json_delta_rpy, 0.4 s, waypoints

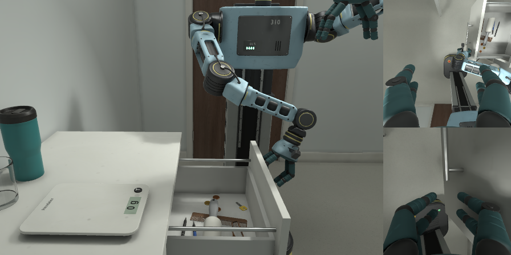R 400 6 93, 17 -42 -89, -4 -91 42, 36, tips 19 -26 131, 19 26 131, -19 26 131, -19 -26 131. L 426 160 552, 0 0 -100, 0 -100 0, 112, tips 19 66 131, 19 -66 131, -19 -66 131, -19 66 131. Camera 1282 -238 592, -94 -2 -34, -3 100 0

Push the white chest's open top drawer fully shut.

{"right": {"position": {"x": -0.4, "y": -63.4, "z": -0.5}, "rotation": {"roll": 0.2, "pitch": 0.0, "yaw": 0.0}, "thumb": {"thumb_x": 0.0, "thumb_y": 0.8, "thumb_z": 0.1}, "index": {"index_x": 0.0, "index_y": 0.1, "index_z": -0.1}, "middle": {"middle_x": 0.0, "middle_y": 0.5, "middle_z": 0.0}, "ring": {"ring_x": 0.0, "ring_y": -0.8, "ring_z": 0.0}}, "left": {"position": {"x": 0.0, "y": -0.1, "z": 0.0}, "rotation": {"roll": 0.1, "pitch": 0.0, "yaw": 0.0}}}
